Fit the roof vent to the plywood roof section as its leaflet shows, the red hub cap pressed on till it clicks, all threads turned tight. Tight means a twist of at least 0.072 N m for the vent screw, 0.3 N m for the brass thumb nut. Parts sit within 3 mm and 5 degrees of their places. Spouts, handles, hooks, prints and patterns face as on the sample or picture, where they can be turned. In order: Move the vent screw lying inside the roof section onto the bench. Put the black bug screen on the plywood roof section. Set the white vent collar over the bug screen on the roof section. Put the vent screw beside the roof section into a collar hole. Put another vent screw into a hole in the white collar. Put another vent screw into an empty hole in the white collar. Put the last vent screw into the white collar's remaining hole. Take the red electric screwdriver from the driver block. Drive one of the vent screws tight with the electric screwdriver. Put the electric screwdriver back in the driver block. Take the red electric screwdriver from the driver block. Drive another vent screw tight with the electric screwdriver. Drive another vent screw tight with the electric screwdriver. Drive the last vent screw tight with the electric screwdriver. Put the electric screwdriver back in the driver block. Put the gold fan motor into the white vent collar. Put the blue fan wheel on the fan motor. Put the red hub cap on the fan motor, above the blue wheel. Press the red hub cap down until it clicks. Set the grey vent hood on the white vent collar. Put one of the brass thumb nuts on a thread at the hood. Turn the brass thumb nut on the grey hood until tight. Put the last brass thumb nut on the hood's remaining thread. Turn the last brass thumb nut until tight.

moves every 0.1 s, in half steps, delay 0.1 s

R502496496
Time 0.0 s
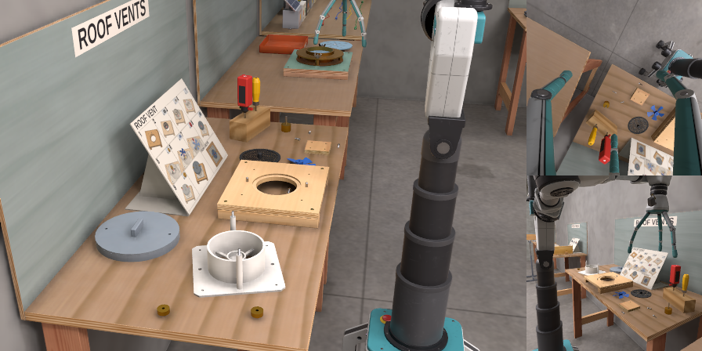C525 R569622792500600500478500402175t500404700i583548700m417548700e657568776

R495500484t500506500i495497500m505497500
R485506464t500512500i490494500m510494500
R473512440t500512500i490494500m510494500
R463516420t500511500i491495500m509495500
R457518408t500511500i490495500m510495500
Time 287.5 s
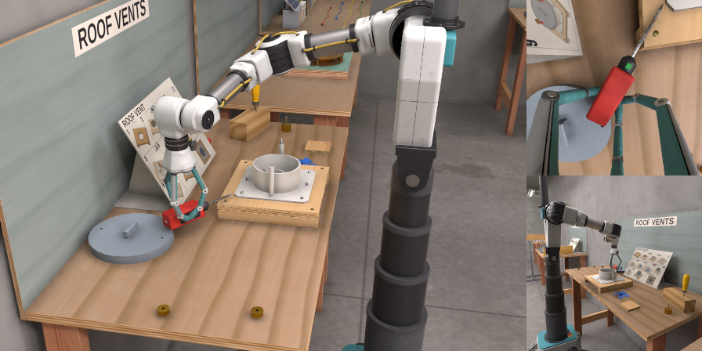C525 R449695606504600503566500425028t500464698i505512694m497512694e510602668

R500476500i470469477m528468478
R500476500
R499476498
R500482497
Ri471468478m527468479
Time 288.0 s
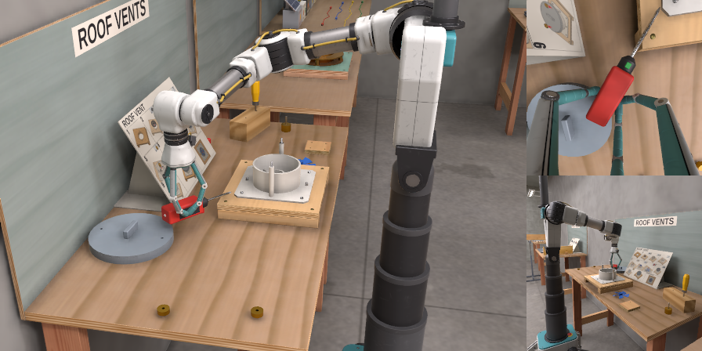C525 R449691606504600503566500425028t500464698i505512694m497512694e509601668

hold
hold
Rm526467479
hold
hold
Ri472468479m525467480
R502498499
hold
Ri473468478m524467480
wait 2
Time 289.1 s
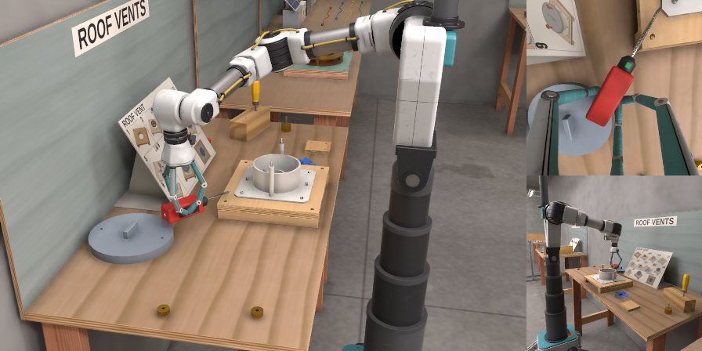C525 R449691606504600503566500425028t500464698i505512694m497512694e509601668

R504476499i474467479m523466481
R507456502501502502500
R510424507500504503500
R514404509498506504500m522466481
R516388515498508504500
R517382520498508504500e510444547
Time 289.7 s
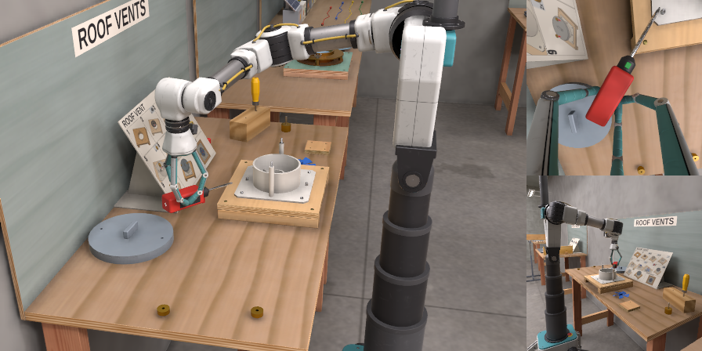C525 R450680607502600502564500423028t500463698i505512694m497512694e510595674

R521384535498514504500i475467480m521465482e517444557
R524390549496518505500e527446570
R533402575496526505500e541454589
R540418597496532505500i476467480m520465482e556464603
R543434615498538507500e570474612
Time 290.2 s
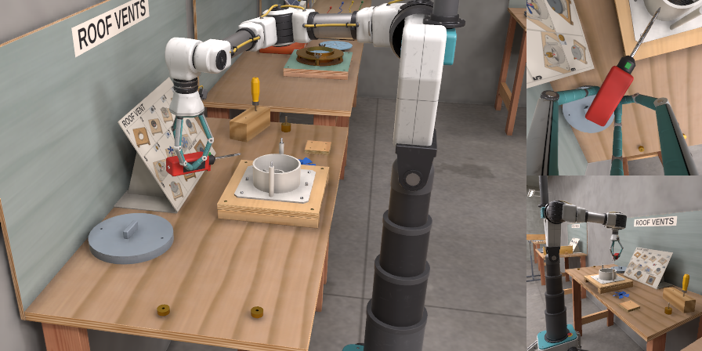C525 R454658617498600500554501416028t500463698i504511694m496511694e516585690

R546446625498542507500e582480614
R545454628498542507500i469473478m531473478e589484611
R546456630499542508500e595482604
R546460630498542511500e599486596
R545462631500542513500e608490592
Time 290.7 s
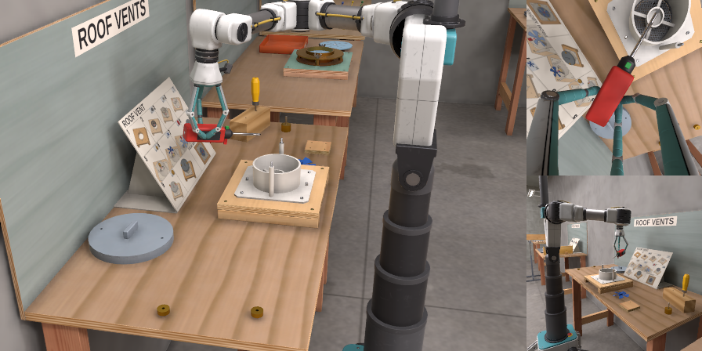C525 R462649643492600498528501404028t500464698i504512694m497512694e534581712

R543464632500542517500e617494588
R543468632501542519500e621494580
R543474632504542522500e625500572
R542476633505540526500e633500566
R540478632506540528500e634500557
